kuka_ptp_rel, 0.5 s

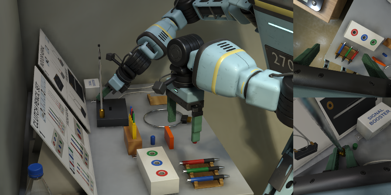R joints 64 80 -74 102 23 -55 94, 477 -589 57, 52 -48 -71, -67 -75 2, 17. L joints 104 14 -80 90 -96 98 -105, 485 19 211, 0 0 -100, 0 -100 0, 110. Torso joints 455. Base. Camera 1068 978 795, -41 -82 -41, -90 45 0

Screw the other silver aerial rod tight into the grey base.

R: PTP_REL {A1 0.60, A2 -2.81, A3 1.19, A4 -0.98, A5 1.25, A6 -7.52, A7 3.16}
R: GRIP(0.0)
